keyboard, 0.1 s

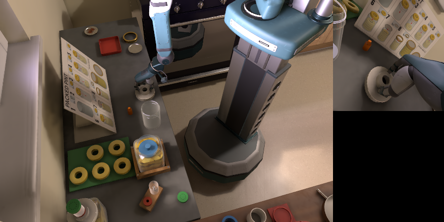R -134 1011 835, 0 100 0, -100 0 -1, 28, tips 15 16 125, 15 75 125, 6 44 65. Base. Camera 1828, -2 82 57, 100 2 0

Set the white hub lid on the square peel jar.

> r13 s2 x15
